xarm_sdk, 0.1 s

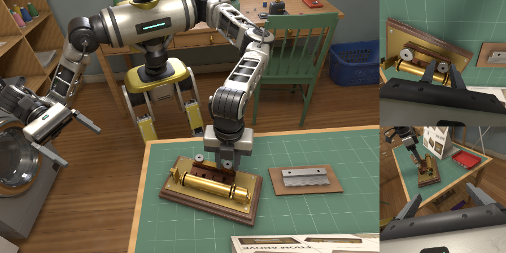R 396 -303 978, 63 59 -50, 69 -73 0, 110. L 557 40 894, 0 0 -100, 54 84 0, 34. Base. Camera 891 -141 1413, -69 19 -70, 35 93 -10
right.set_servo_cartesian([396.5, -303.2, 977.6, 179.7, -59.9, 43.6])
right.set_gripper_position(850)
left.set_servo_cartesian([556.7, 40.2, 894.4, -179.8, 0.2, 147.1])
left.set_gripper_position(264)
base.move(0.0, 0.0, 0.0)

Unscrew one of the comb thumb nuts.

left.set_servo_cartesian([556.6, 40.2, 894.3, -179.8, 0.2, 172.1])
left.set_gripper_position(102)
